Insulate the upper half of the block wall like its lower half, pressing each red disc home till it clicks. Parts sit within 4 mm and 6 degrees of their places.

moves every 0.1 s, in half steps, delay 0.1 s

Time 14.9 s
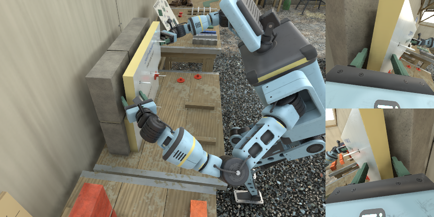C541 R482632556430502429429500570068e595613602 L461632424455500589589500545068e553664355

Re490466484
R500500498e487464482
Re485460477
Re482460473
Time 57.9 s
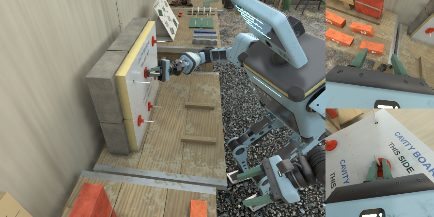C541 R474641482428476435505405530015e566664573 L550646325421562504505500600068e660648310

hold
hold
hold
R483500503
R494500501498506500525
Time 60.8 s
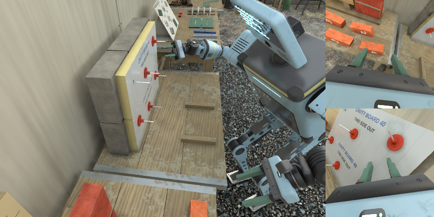C541 R494642545416486448475425561040e615665584 L550646325421562504505500600068e660648310

R505496582482518473500
R504496563482520471500
R503498547482520471500
R501498533482518471500
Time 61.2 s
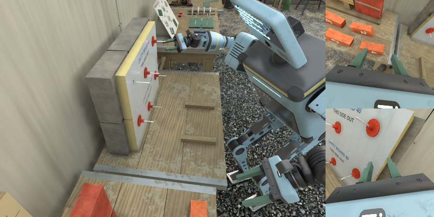C541 R495641564408498460470438573040e622650588 L550646325421562504505500600068e660648310

R499500522486516473500
R498502512489512480500
R497502504492510487500
R497502504492508489500
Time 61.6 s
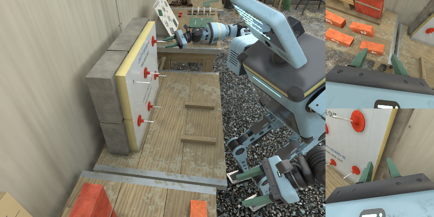C541 R495641569405512471468453582040e624630590 L550646325421562504505500600068e660648310

R499502504492508487500e496464497
R500502502494506489500e500478498
R500502502493506491500e498494500
R497502504493506491500e496504501
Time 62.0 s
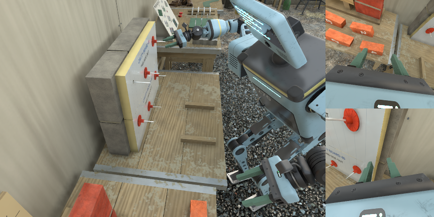C541 R495641570405519475469460586040e623622590 L550647325421562504505500600068e660648310

R497504504493506491500e496504501
R497504504495506491500e494504501
R497502504495506491500e498496500
R497504506494508489500e492496501
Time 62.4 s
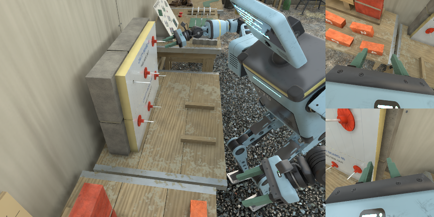C541 R494642570406525478470466589040e623623590 L550646325421562504505500600068e660648310

R494514511489512480500e489498502
R487524518484516475500e479510505
R478540527482518471500e464526508
R470550536482518471500e456536509
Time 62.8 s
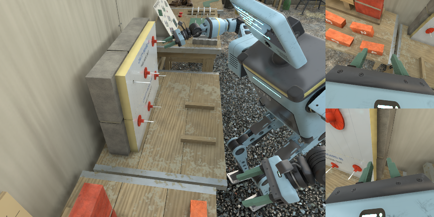C541 R493645573408536484474476594040e620623590 L550647325422562504505500600068e660648310

R463568545484516473500e446544508
R456580550487514478500e441554505
R451584553490510484500e439550502
R449586553494506489500
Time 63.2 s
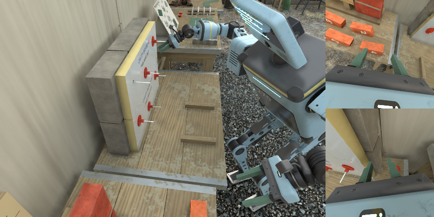C541 R484659582415552490483492598040e608633592 L550646325421562504505500600068e660648310

R451586551495506493500
R453588551497506493500
R454590549497504493500
R456588546497504495500
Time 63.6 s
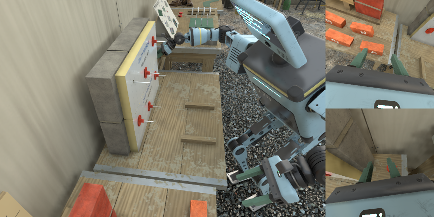C541 R475675591418557490486497599040e595637591 L550646325421562504505500600068e660648310

R466578537498504498500
R475570528498502498500
R483560520
R490548513
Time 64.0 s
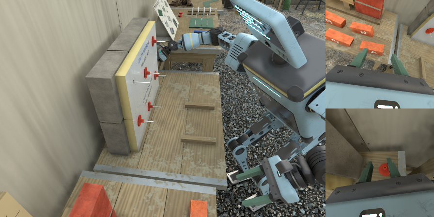C541 R466695600421560490488500599040e581639587 L550646325421562504505500600068e660648310

R497534506
R502516502500502498500
hold
hold
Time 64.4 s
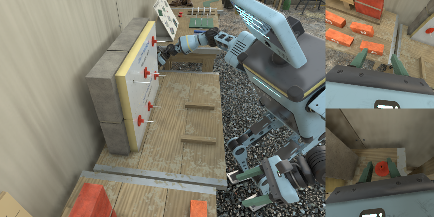C541 R464702602421560491488500599040e576639586 L550646325421562504505500600068e660648310

hold
hold
R496508497
R492516497
R490520496
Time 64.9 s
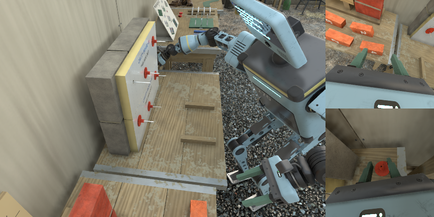C541 R465702602421561491489500599040e575638585 L550646325421562504505500600068e660648310

R492520499
R492520501502500500500
R493522503
R496528499
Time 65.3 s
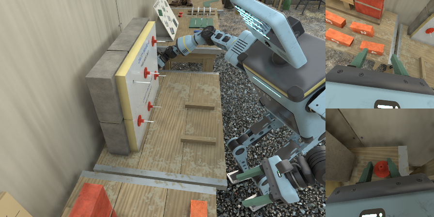C541 R463707602421560491489500599040e568634582 L550646325421562504505500600068e660648310

R498524500
R500518500
R500512500
hold
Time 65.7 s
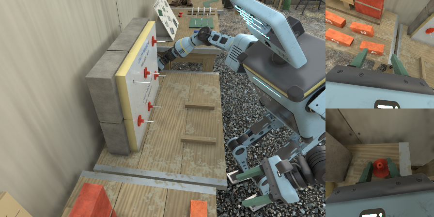C541 R462712602421561491489500599040e563635580 L550646325421562504505500600068e660648310

hold
hold
R500500500500500502460
hold
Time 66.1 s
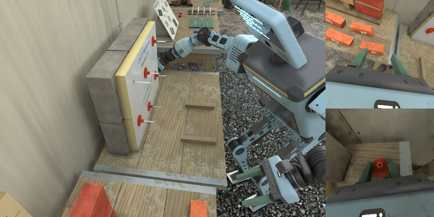C541 R462713602421561491489500599040e563635579 L550646325421562504505500600068e660648310

hold
hold
hold
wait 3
R502486500
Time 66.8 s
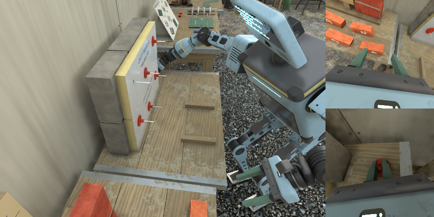C541 R462713602420560491489500599015e563635579 L550646325421562504505500600068e660648310

R502472500500500498500
R502468498
R506478491
R508486489498498500500
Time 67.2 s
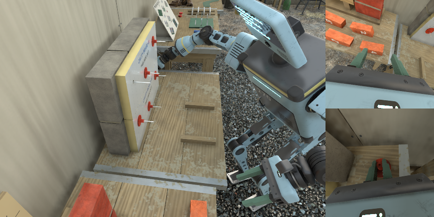C541 R463708602421561491489500599015e567634582 L550646325421562504505500600068e660648310

R509484493500498502500
R511482498
R511482498
R509482495502500500500
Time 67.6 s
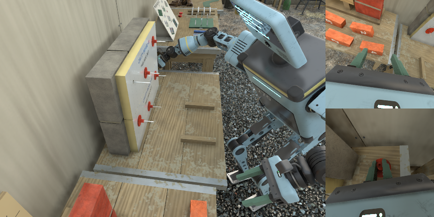C541 R464705600421560491488500599015e575639585 L550646325421562504505500600068e660648310

R509482497
R509484495502498500500
R509484493
R509484495
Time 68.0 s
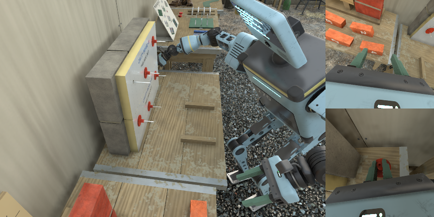C541 R466702599420560491488499599015e579639587 L550646325421562504505500600068e660648310

R509484495502500502500
R513482492502498502500
R531464481502496502500
R551444470504496503500
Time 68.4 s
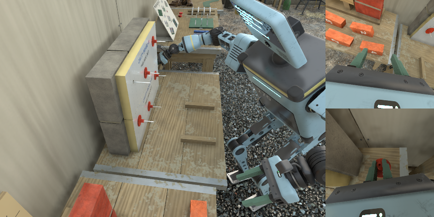C541 R469698598420559491487497599015e584639588 L550646325421562504505500600068e660648310

R567432462506494503500e593494515
R572428457507494505500e596510509
R574430453507494505500e597512503
R575432449507492505500e589508498
